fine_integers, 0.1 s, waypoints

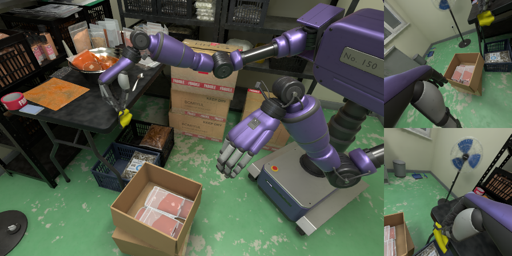R 1106 -593 781, 6 24 -97, 98 -22 0, 0, tips 26 71 218, 38 92 221, 7 88 219, -22 88 212, -48 92 191. L 737 -79 726, -12 0 -99, -99 0 12, 168, tips 26 19 216, 37 -182 218, 7 -183 219, -22 -184 213, -49 -181 180. Camera 1219 294 1402, -39 -63 -68, -86 50 3
110579,-59299,78123,-23187,-18570,-2951,0,2587,7077,21811,3763,9223,22087,722,8803,21939,-2196,8781,21234,-4808,9198,19127,73738,-7928,72567,21620,-21602,-1242,16800,2630,1851,21620,3685,-18240,21830,699,-18299,21924,-2191,-18401,21274,-4913,-18078,18000

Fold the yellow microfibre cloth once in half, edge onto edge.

112525,-61430,77690,-23535,-18800,-3244,0,2699,8370,21324,3621,8092,21687,695,8462,21745,-2198,8781,21237,-4808,9196,19128,73742,-7881,72646,21626,-21628,-1223,16800,2630,1851,21620,3685,-18240,21830,699,-18299,21924,-2191,-18400,21274,-4913,-18078,18000
